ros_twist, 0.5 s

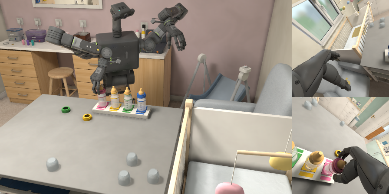R 410 -184 137, -1 0 -100, 73 -68 -1, 61, tips 14 8 124, 25 83 125, 6 85 125, -10 41 58, -22 41 53. L 400 289 347, 17 3 -98, -96 -20 -18, 96, tips 15 12 123, 21 -106 124, 4 -106 125, -13 -107 122, -28 -104 102. Base. Camera 1853 -320 848, -85 24 -47, 29 96 -2

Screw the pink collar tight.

right_twist: {linear: {x: -0.003, y: -0.002, z: 0.007}, angular: {x: 0.01, y: 0.00, z: 1.88}}
right_gripper: {position: 0.060}
right_thumb: {thumb_x: 0.001, thumb_y: 0.003, thumb_z: 0.000}
right_index: {index_x: -0.002, index_y: 0.000, index_z: 0.000}
right_middle: {middle_x: 0.000, middle_y: -0.003, middle_z: 0.001}
right_ring: {ring_x: 0.000, ring_y: 0.000, ring_z: 0.007}
right_little: {little_x: 0.001, little_y: -0.003, little_z: 0.010}
left_twist: {linear: {x: 0.000, y: -0.002, z: 0.001}, angular: {x: 0.00, y: 0.00, z: 0.00}}
left_gripper: {position: 0.096}
left_thumb: {thumb_x: 0.000, thumb_y: 0.000, thumb_z: 0.000}
left_index: {index_x: 0.000, index_y: 0.000, index_z: 0.000}
left_middle: {middle_x: 0.000, middle_y: 0.000, middle_z: 0.000}
left_ring: {ring_x: 0.000, ring_y: 0.000, ring_z: 0.000}
left_little: {little_x: 0.000, little_y: 0.000, little_z: 0.000}
cmd_vel: {linear: {x: 0.000, y: 0.000}, angular: {z: 0.000}}
